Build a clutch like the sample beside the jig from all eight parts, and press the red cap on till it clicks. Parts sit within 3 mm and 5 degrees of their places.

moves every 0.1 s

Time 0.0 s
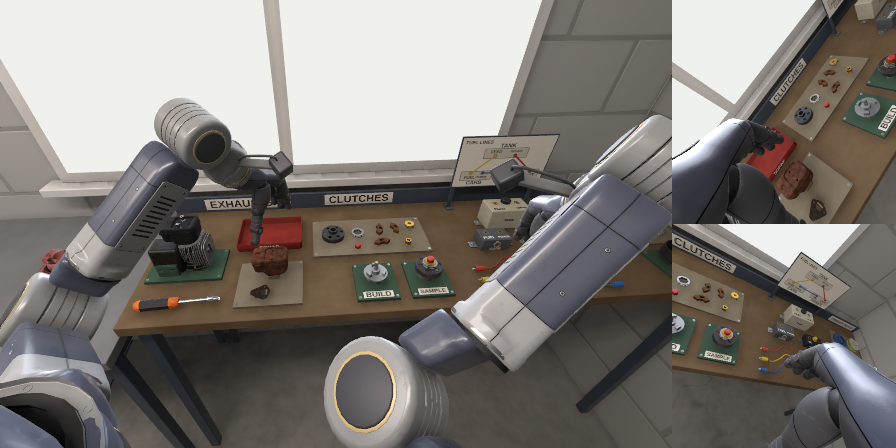C537 R573581336500600500534500594096t515488623i521606624m504606625r487607622l472604602e512575283 L471587368500600500466500406096t515512623i521394624m504394625r487393622l472396602e409584312

R501500498 L501499498
R501499499
R503496500502501500500
R506491502505503500500e505502503
R509486504508505501500e512507506
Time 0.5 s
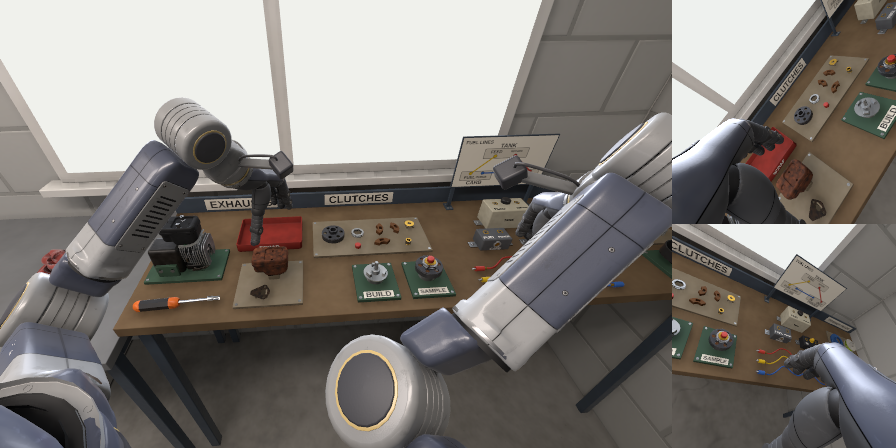C537 R574579337500600503536497593096t515488623i521606624m504606625r487607622l472604602e513575283 L471587368500600500466500406096t515512623i521394624m504394625r487393622l472396602e409584312

R511481507510506501500e516507508
R514475508513507501500e516507508
R514470509516507502500e520509509
R514465509518507502500e526511510 L500499499
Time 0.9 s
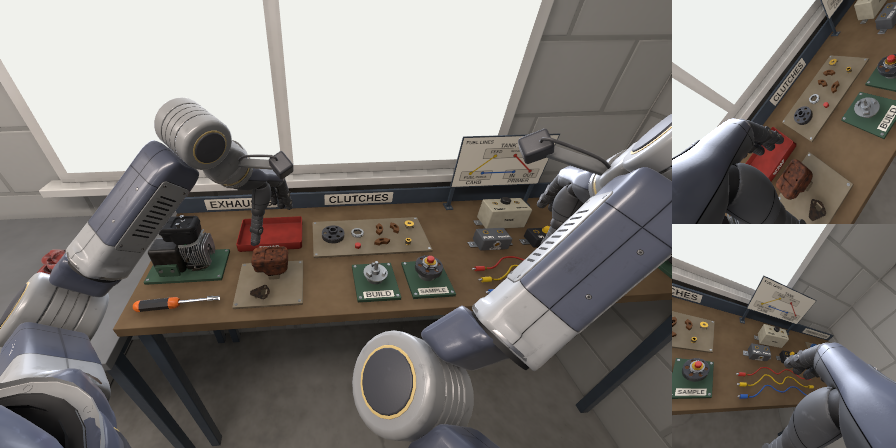C537 R579568341500598522545480587096t515488623i521606624m504606625r487607622l472604602e521578287 L471587368500600500466500406096t515512623i521394624m504394625r487393622l472396602e409584312

R513461508520507502500e530512510
R510459507521505502500e533513509
R505458506521503503500e535516507
R499458505521501503500e538516505
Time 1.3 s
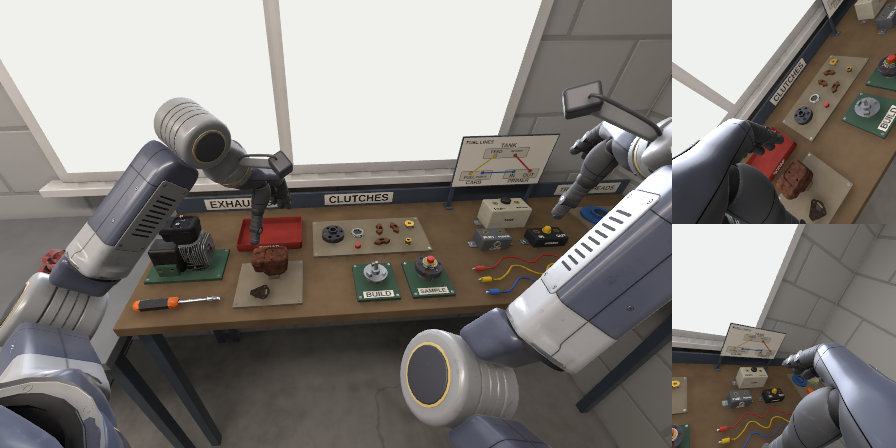C537 R583553346500588547552460575096t515488623i521606624m504606625r487607622l472604602e535584291 L470587368500600500466500406096t515512623i521394624m504394625r487393622l472396602e409584312

R492462504520498503500e542516503
R484469503517495504500e545517500
R479476502514492505500e547515497
R483484501509489504500e550510495
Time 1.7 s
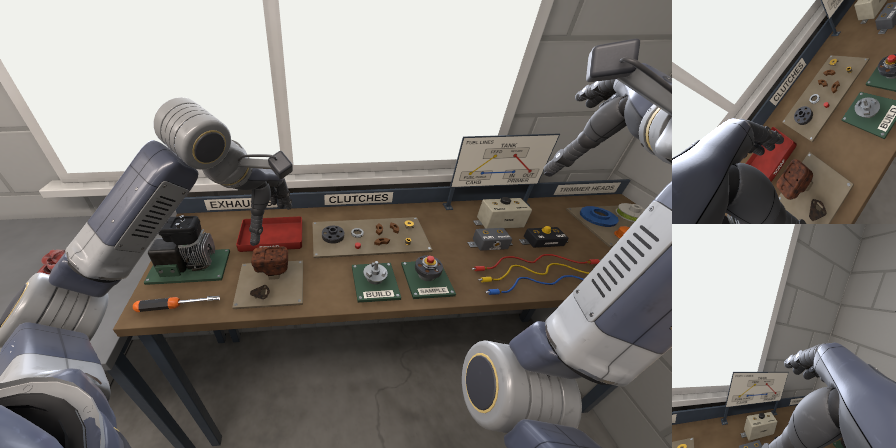C537 R576536349492571570551442564096t515488623i521606624m504606625r487607622l472604602e554590291 L470587368500600500466500406096t515512623i521394624m504394625r487393622l472396602e409584312

R491490499504488503500e551504494
R495494496501488500500e554500490
R496497492500489495500e555498486
R498498490499491491500e556493482
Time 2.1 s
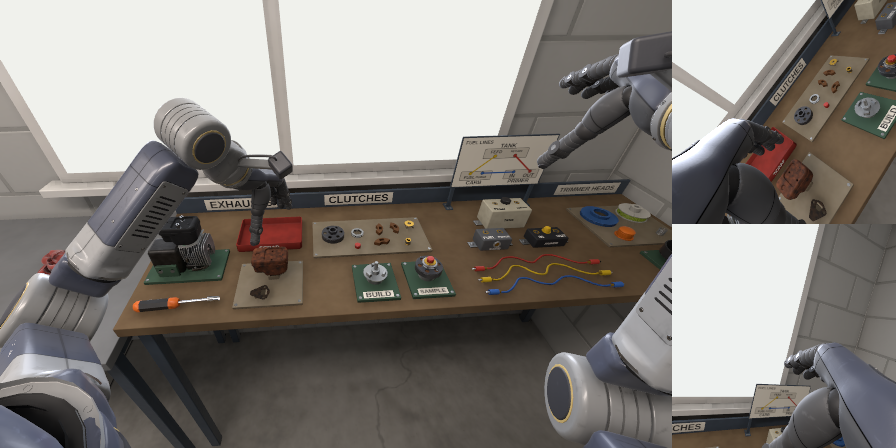C537 R572533349481569570539440570096t515488623i521606624m504606625r487607622l472604602e577591287 L470587368500600500466500406096t515512623i521394624m504394625r487393622l472396602e409584312

R501499489497494488500e554486480
R505506489494496487500e552482476
R509515489490497488500e549482472
R513523490488498489500e545481468
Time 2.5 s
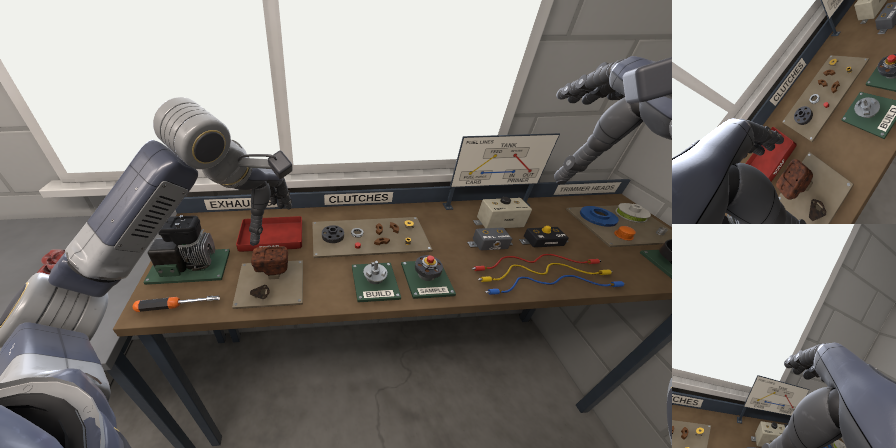C537 R574537344490578562523442578096t515488623i521606624m504606625r487607622l472604602e600584276 L470587368500600500466500406096t515512623i521394624m504394625r487393622l472396602e409584312

R516529489486500491500e541482465
R520534487484501493500e536482464
R523537484484502495500e531483462
R525538482483503497500e528484460
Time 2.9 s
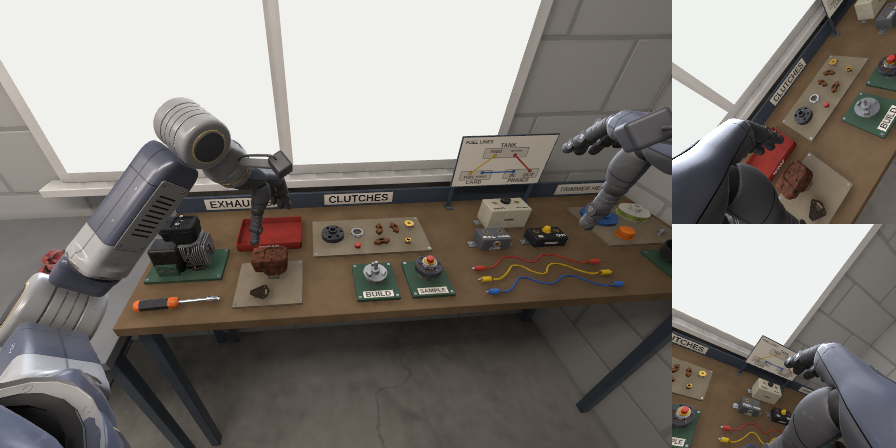C537 R581550340499590545518456588096t515488623i521606624m504606625r487607622l472604602e617576260 L470587368500600500466500406096t515512623i521394624m504394625r487393622l472396602e409584312

R525537480483504499500e522484463
R525536479484506500500e517486466
R524533479486506500500e513486469
R522529478487505501500e511488470
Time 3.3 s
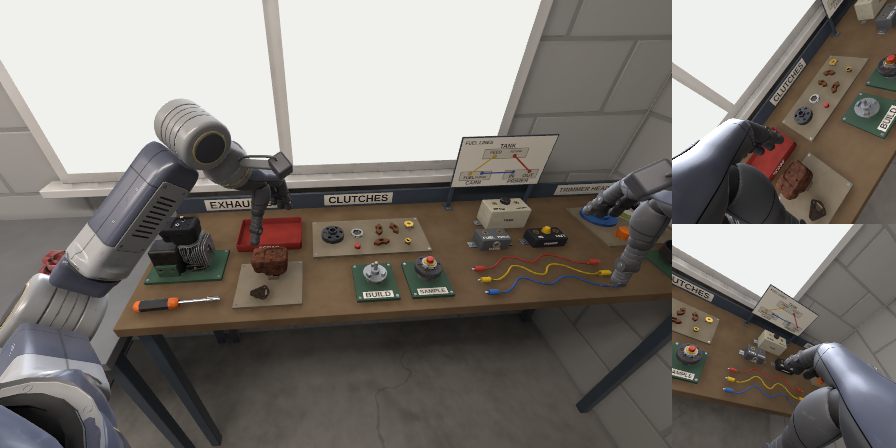C537 R592568330503598521524479595096t515488623i521606624m504606625r487607622l472604602e625570244 L470587368500600500466500406096t515512623i521394624m504394625r487393622l472396602e409584312

R519526479488505502500e508491475
R516521481490505502500e505490480
R512516484492504502500e503494486
R508511488495503501500e502494489
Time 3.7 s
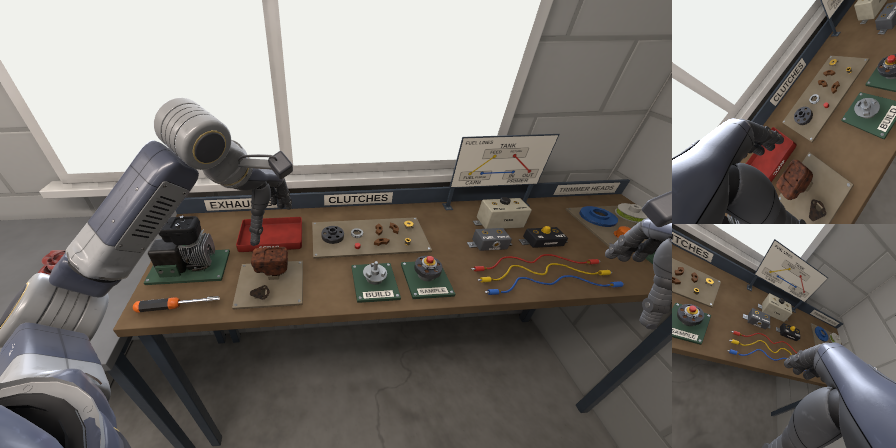C537 R600578321501600504532495595096t515488623i521606624m504606625r487607622l472604602e627566234 L470587368500600500466500406096t515512623i521394624m504394625r487393622l472396602e409584312

R505507492497502501500e501495493
R502502496e500497498
Re500502501
R500499499500500500500
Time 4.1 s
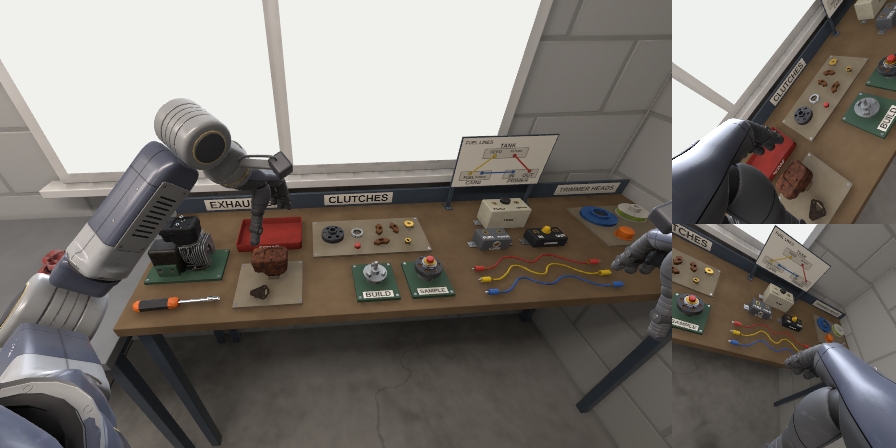C537 R602581319500600500534500594096t515488623i521606624m504606625r487607622l472604602e628565232 L470586368500600500466500406096t515512623i521394624m504394625r487393622l472396602e409584313

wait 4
R499499498
hold
R499499498
hold
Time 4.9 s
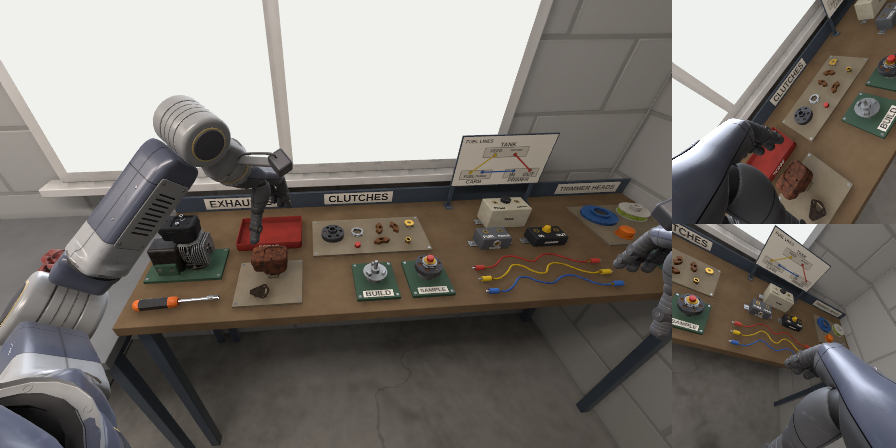C537 R602580318500600500534500594096t515488623i521606624m504606625r487607622l472604602e628564232 L470586368500600500466500406096t515512623i521394624m504394625r487393622l472396602e409584313

hold
B501500501
R500500499 B504499508
B511498519
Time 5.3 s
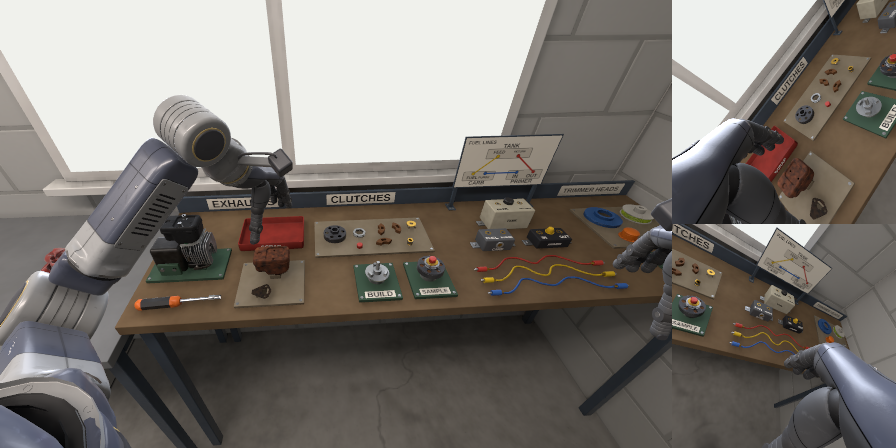C537 R602580318500600500534500594096t515488623i521606624m504606625r487607622l472604602e628564231 L470586368500600500466500406096t515512623i521394624m504394625r487393622l472396602e409584314

B520496533
B527495544
B533494555
B538494563
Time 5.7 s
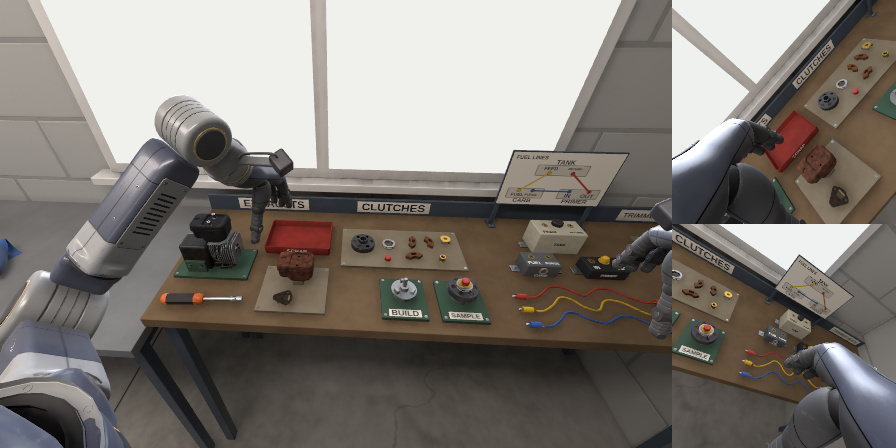C537 R602580319500600500534500594096t515488623i521606624m504606625r487607622l472604602e627565228 L470586369500600500466500406096t515512623i521394624m504394625r487393622l472396602e410584314

B541494569
B543493573
B544493575
B544493574
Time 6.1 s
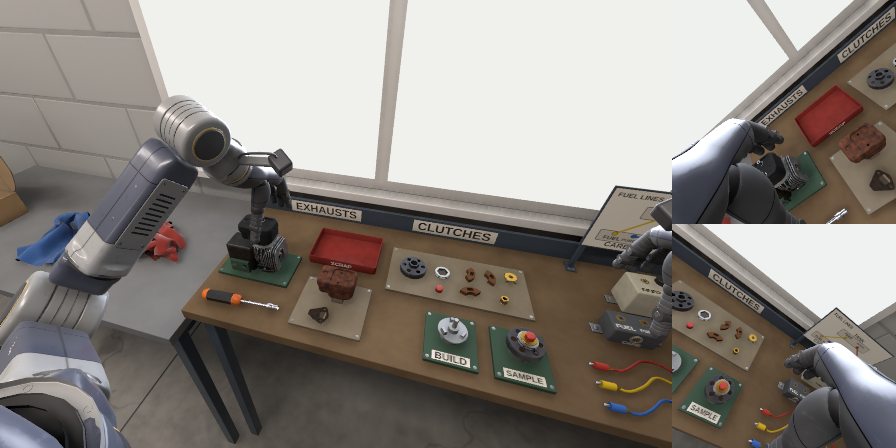C537 R602580318500600500534500594096t515488623i521606624m504606625r487607622l472604602e628564232 L470586368500600500466500406096t515512623i521394624m504394625r487393622l472396602e409584313

B542494570
B539494565
B534495558
B528495548
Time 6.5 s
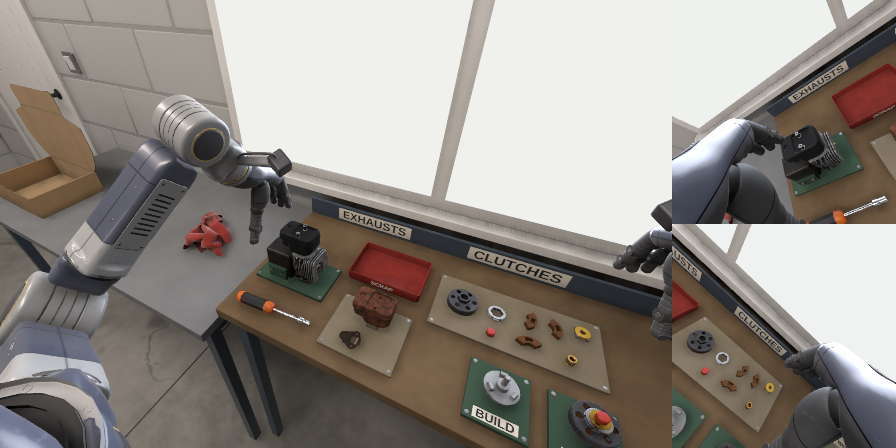C537 R602580318500600500534500594096t515488623i521606624m504606625r487607622l472604602e627564231 L470586368500600500466500406096t515512623i521394624m504394625r487393622l472396602e408584312

B522496537
B515497525
B507498512
hold
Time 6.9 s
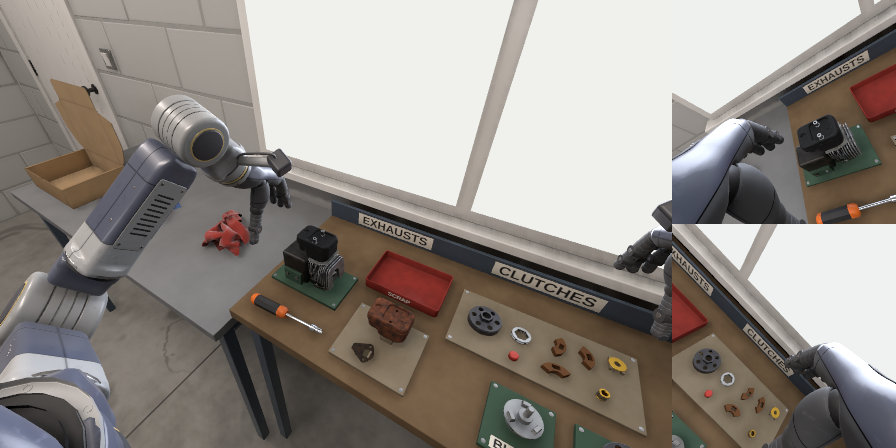C537 R602580318500600500534500594096t515488623i521606624m504606625r487607622l472604602e628564231 L470586367500600500466500406096t515512623i521394624m504394625r487393622l472396602e408584311

hold
hold
hold
hold
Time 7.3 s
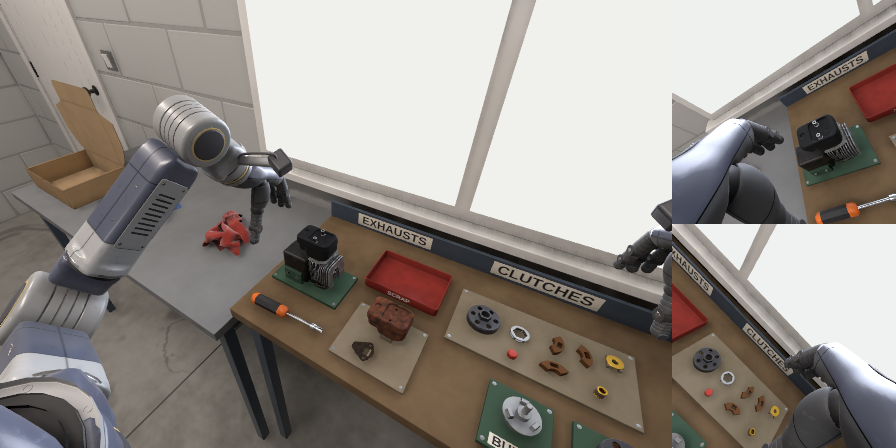C537 R602580318500600500534500594096t515488623i521606624m504606625r487607622l472604602e628564232 L470586368500600500466500406096t515512623i521394624m504394625r487393622l472396602e409584313

R500500500 L500500500
Ri499500500m500490500r500497501
Ri497500500m500466493r500476499l501488505
Ri495500500m501445471r501442481l504457504
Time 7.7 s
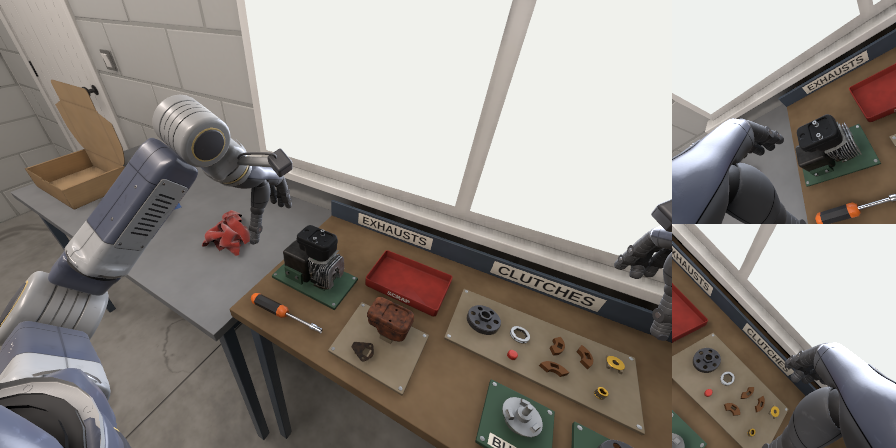C537 R602580318500600500534500594091t515488623i519606624m504583622r487591622l473597606e628564232 L470586368500600500466500406096t515512623i521394624m504394625r487393622l472396602e409584313

Ri495500500m502451457r502440455l507437481
Rm502473461r503462450l506450456
Rm501492479r501489464l503478459
Rm500498493r501499486l500498478
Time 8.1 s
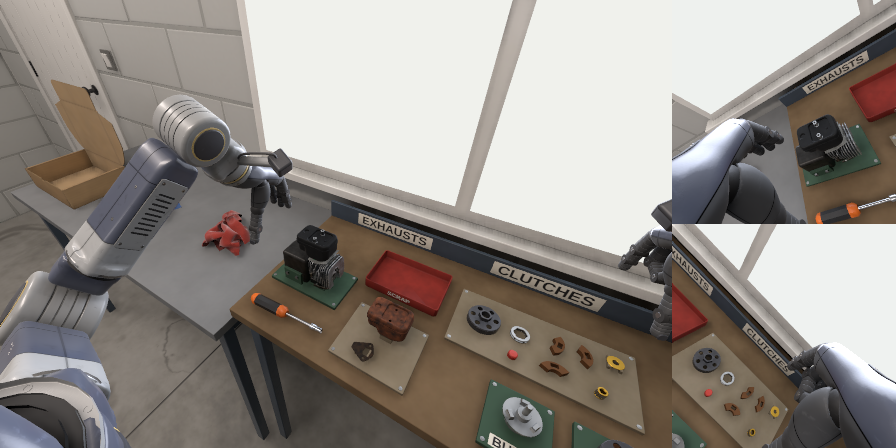C537 R602580318500600500534500594072t515488623i515605624m506544579r490540572l479538569e628564232 L470586368500600500466500406096t515512623i521394624m504394625r487393622l472396602e409584313

Rm500499495r500500495l500501491
Rm500500496
Rl500501497
Rr500500499l501500499
Rt500501500i500498501
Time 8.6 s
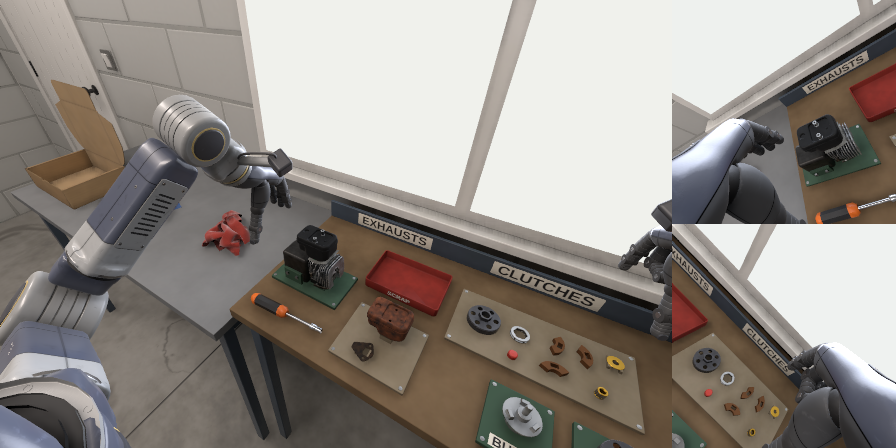C537 R602580318500600500534500594072t515488623i515605624m506544574r490540566l479539560e628564232 L470586368500600500466500406096t515512623i521394624m504394625r487393622l472396602e409584313

R500505499t500509502i500485502
R500513500500501500500t500512501i500483501
R502522503500503500500t500515501i500487500
R505530506500505500500t500511500i500497500
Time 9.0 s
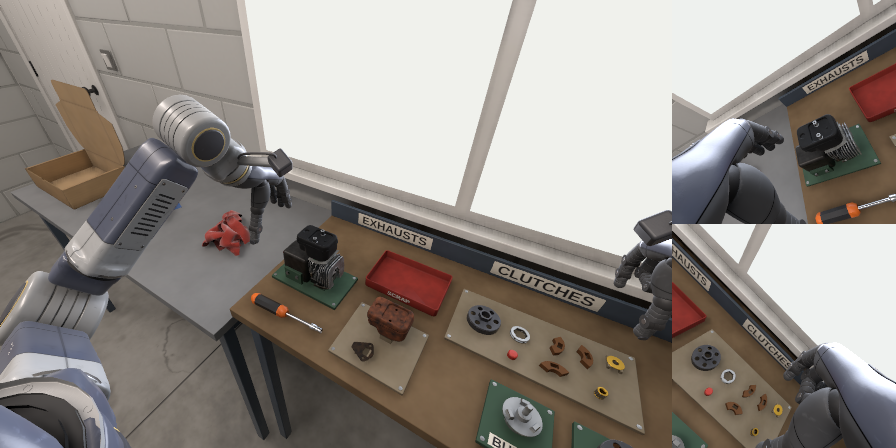C537 R603588319500600500537500593049t515502625i515588625m506544574r490540566l479539560e628568232 L470586368500600500466500406096t515512623i521394624m504394625r487393622l472396602e409584313

R508537511500506500500t500504500i500498500e498518502
R511542517501508500500t500506500i500488500m500500499r500501499l500500499e497519504
R514544521501509499500t500504500i500496500m501500500r500501500e495519510
R515543523500509499500t500510500i500493500m500500499r500500499e494518514
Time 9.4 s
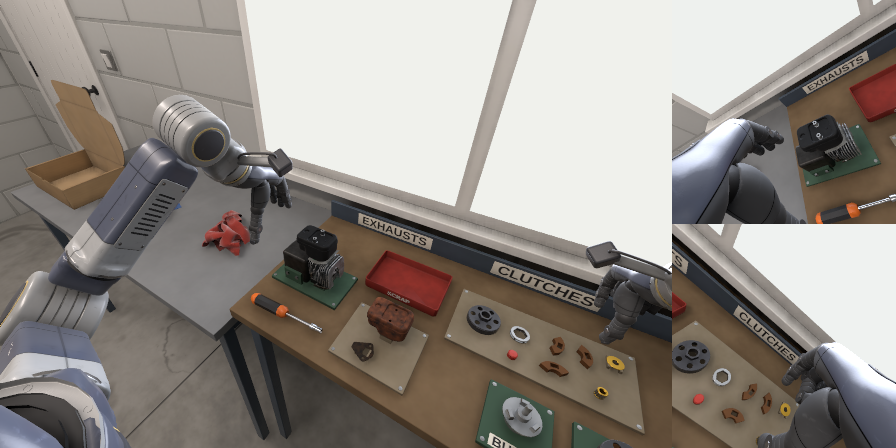C537 R608606327500600500548500588040t515508625i515582625m506544574r490540566l479539559e626576234 L470586368500600500466500406096t515512623i521394624m504394625r487393622l472396602e409584313

R516542524500509500500t500502500i500503500m500500501r500500501e493518516
R515543524500510500500e492518517
R515543522501509499500e491517517
R514543520501509499500e490517516
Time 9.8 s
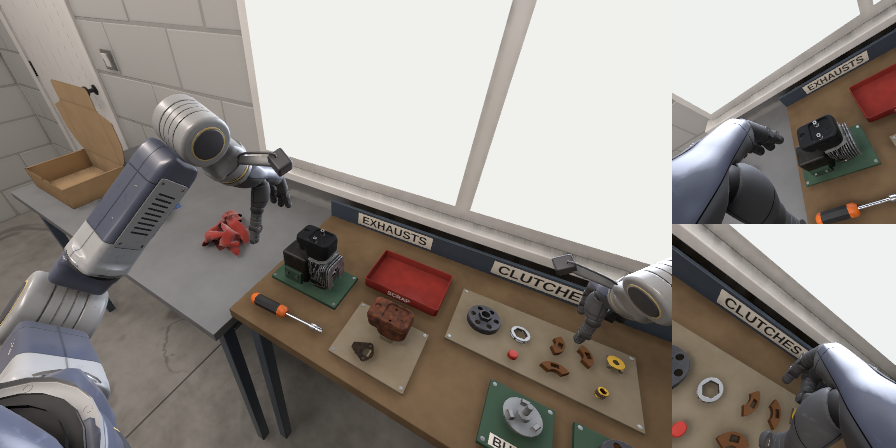C537 R614623337500600499558501581039t515510625i515583625m506544575r490540566l479539559e623583240 L470586368500600500466500406096t515512623i521394624m504394625r487393622l472396602e409583313

R511540515501508500500e490517514
R507535510500506500500e491515510
R504527506500504499500e492513507
R502520502e495508504
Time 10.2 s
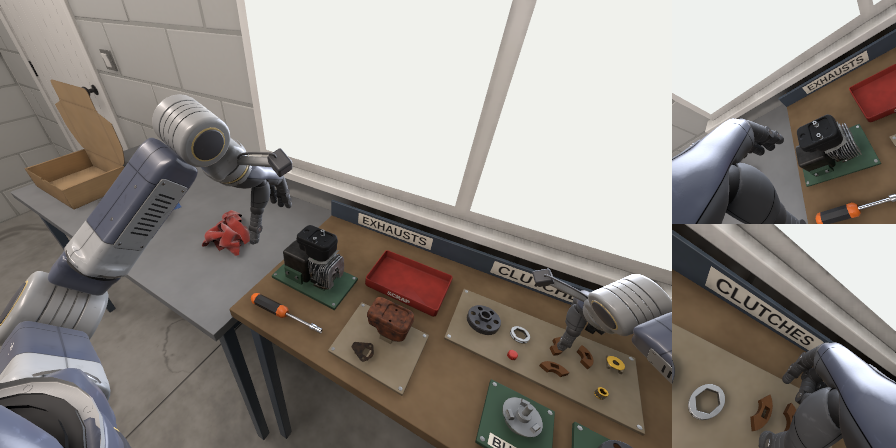C537 R618639342500600499565501576039t515510625i515584625m506544575r490540566l479539559e619590245 L470586368500600500466500406096t515512623i521394624m504394625r487393622l472396602e409584312

R501512500501501500500
hold
hold
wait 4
R500498499
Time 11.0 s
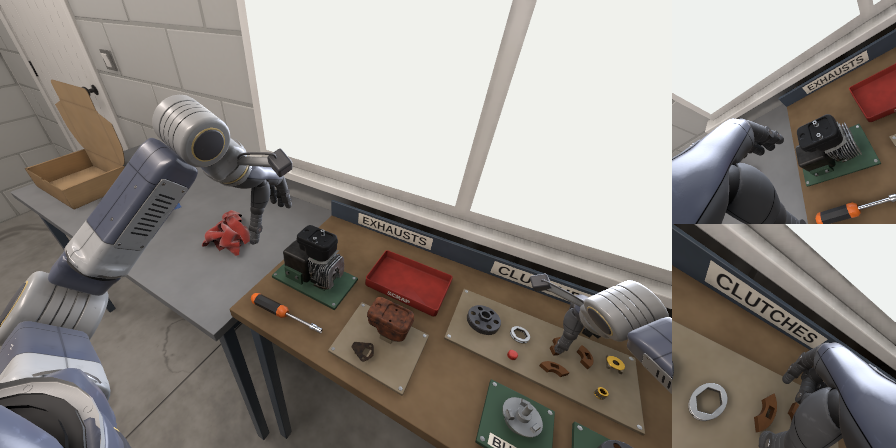C537 R618642342500600500566500575039t515510625i515584625m506544575r490540566l479539559e619591245 L470586368500600500466500406096t515512623i521394624m504394625r487393622l472396602e409584313

hold
hold
R500501499
R499506498
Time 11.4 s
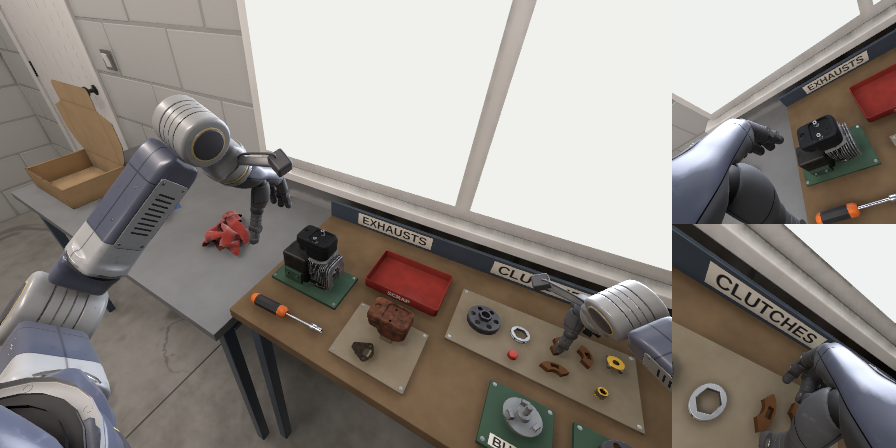C537 R618642342500600500566500575039t515510625i515584625m506544575r490540566l479539559e619591245 L470586368500600500466500406096t515512623i521394624m504394625r487393622l472396602e409584313

R498511497
R499513497
R500513498
R500510499
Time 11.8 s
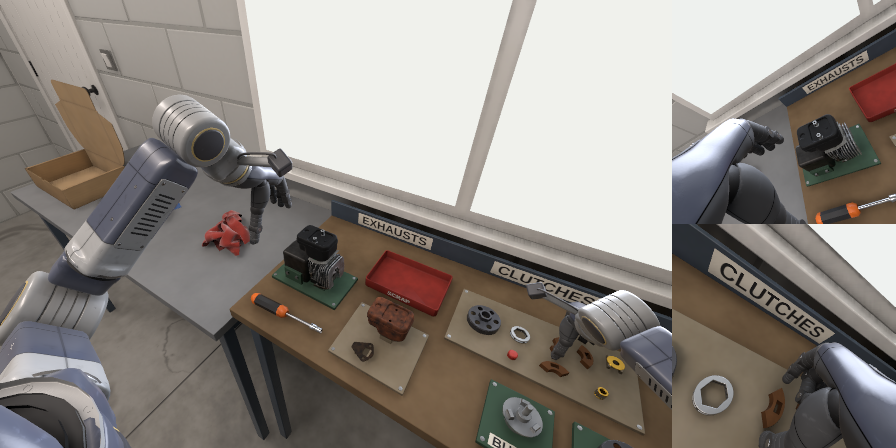C537 R618647342500600500566500575039t515510625i515584625m506544575r490540566l479539559e618594244 L470586368500600500466500406096t515512623i521394624m504394625r487393622l472396602e409584313

R499506499
R500503499
hold
R500500499
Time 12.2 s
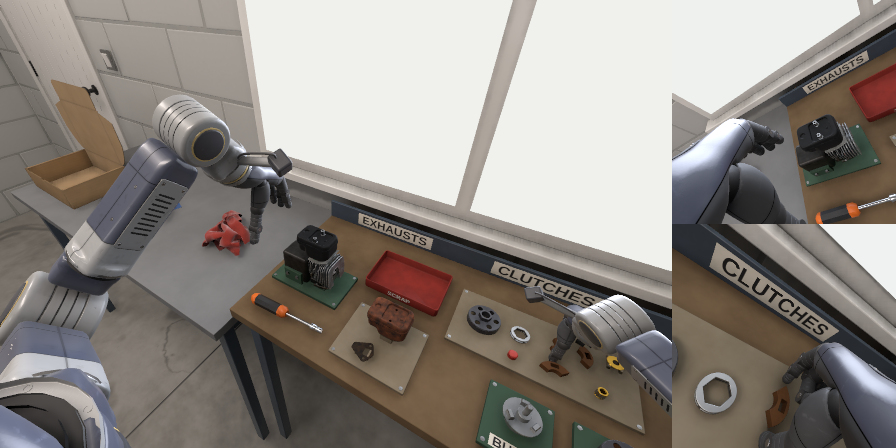C537 R618649342500600500566500575039t515510625i515584625m506544575r490540566l479539559e617595244 L470586368500600500466500406096t515512623i521394624m504394625r487393622l472396602e409584313

Ri500501500
hold
hold
Rt500504500i500495500
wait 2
Rt500504500i500495500
Ri500495500
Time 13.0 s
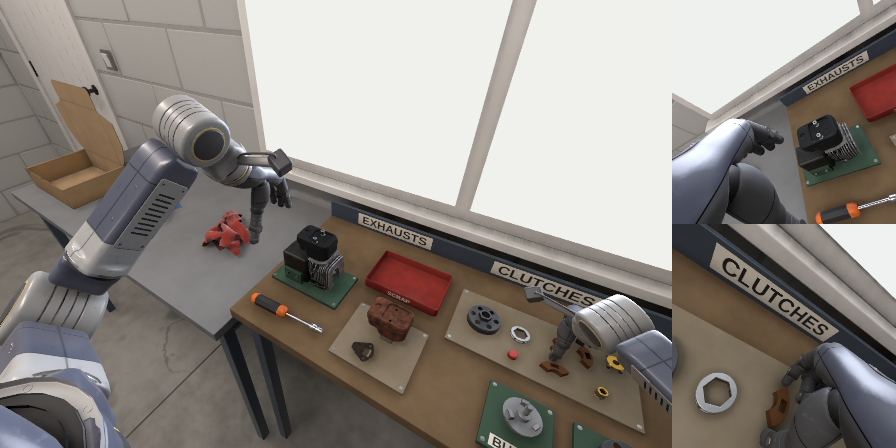C537 R618649342500600500566500575034t515513625i515580625m506544575r490540566l479539559e617595244 L470586368500600500466500406096t515512623i521394624m504394625r487393622l472396602e409584313

Rt500504500i500495500
Rt500504500i500495500
Rt500500499i500499500
Rt500503499i500496499m500500498r500500498
Rm500500497r500500497l500501498
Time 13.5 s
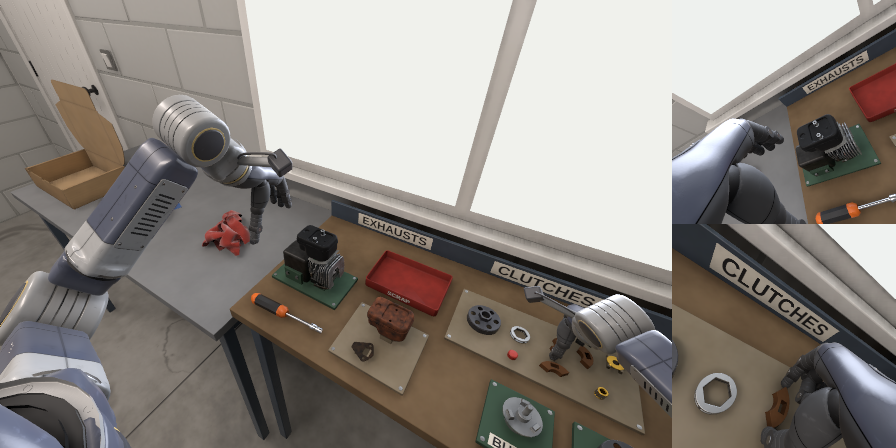C537 R618649342500600500566500575032t515514624i515577625m506544574r490540566l479539559e617595244 L470586368500600500466500406096t515512623i521394624m504394625r487393622l472396602e409584313

R500497499t500504500m500500497
R500490499i501496500m500500497r500500497l500501498
R498481497500501500500r500501498l500500498
R495473493500503500500m500500498e505488501
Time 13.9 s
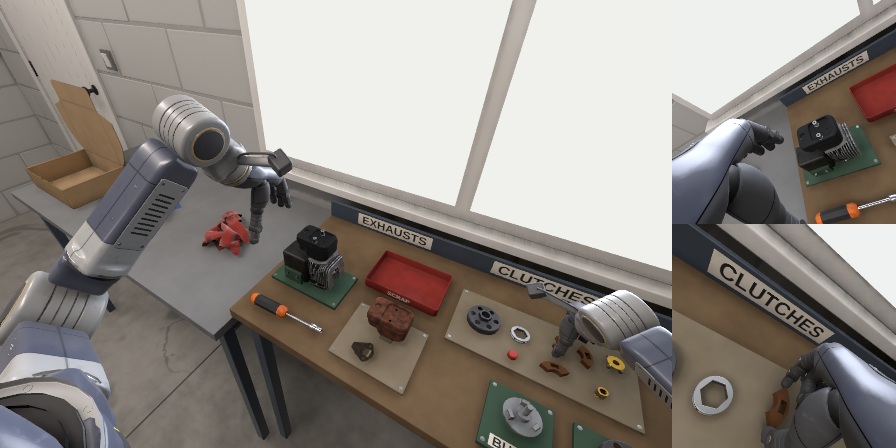C537 R617645341500600500567500575031t515514624i515576625m506544570r490540563l478540557e618594244 L470586368500600500466500406096t515512623i521394624m504394625r487393622l472396602e408584312

R487470485500505500500e506488498
R477471474500507500500e505493494
R470476466500509500500e503499492
R466482461500509500500e501503492
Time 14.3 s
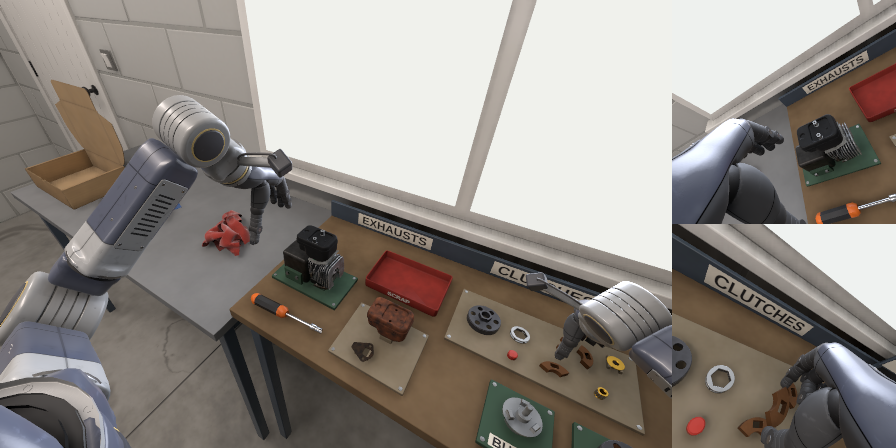C537 R609634332500600500574500567031t515514624i515576625m506544569r490541562l478540556e620591241 L470586368500600500466500406096t515512623i521394624m504394625r487393622l472396602e409584312

R464489458500509500500e499506494
R463493458499509500500e498508497
R463497458499510501500e495511501
R464502458499510501500e492513503
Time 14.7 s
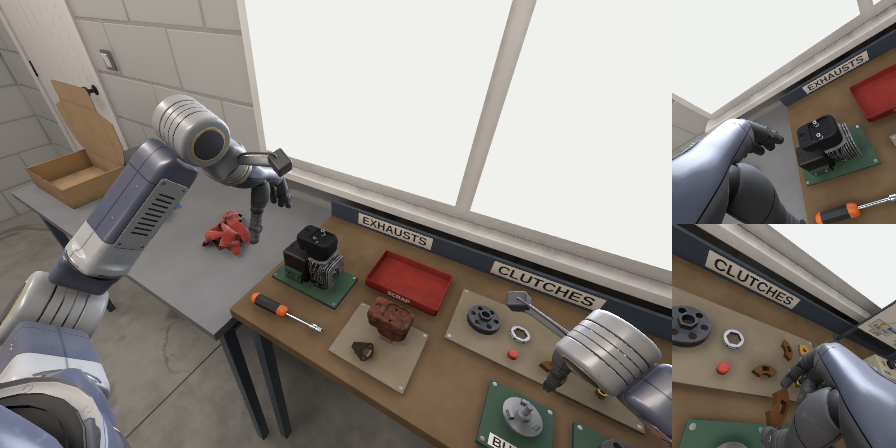C537 R595630316500600500581499558031t515514624i515576625m506544569r490541562l478540556e619594238 L470586368500600500466500406096t515512623i521394624m504394625r487393622l472396602e409584313

R469508464499509500500e491515504
R477516474499508500500e490516503
R486520484499505500500e492514500
R494519493500502500500e496509496
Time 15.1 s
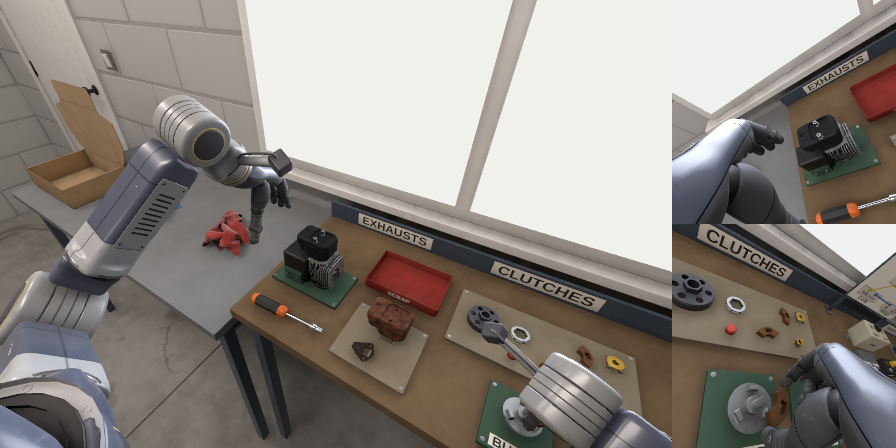C537 R583636302500600500588500547031t515514624i515576625m506544569r490541562l478540556e616601239 L470586368500600500466500406096t515512623i521394624m504394625r487393622l472396602e409584313

R499514498
hold
hold
hold
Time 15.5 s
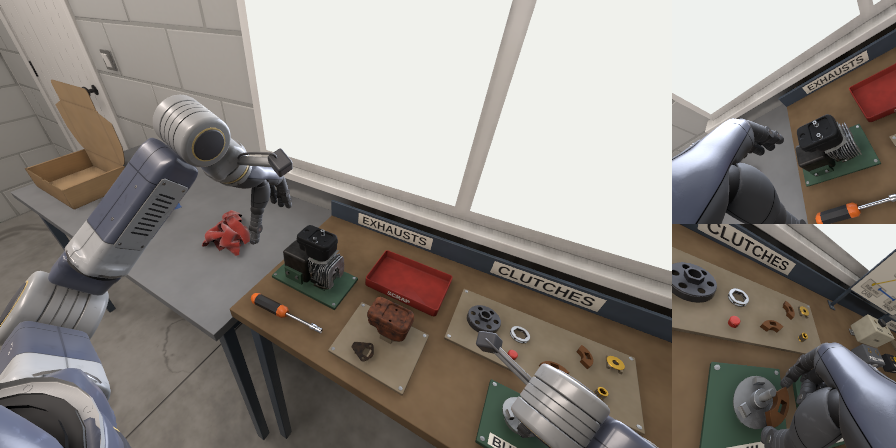C537 R583639302500600500589500546031t515514624i515576625m506544569r490541562l478540556e615602237 L470586368500600500466500406096t515512623i521394624m504394625r487393622l472396602e409584313

R501501500498501500500
R501503500498502499500
R501503500
R500504499
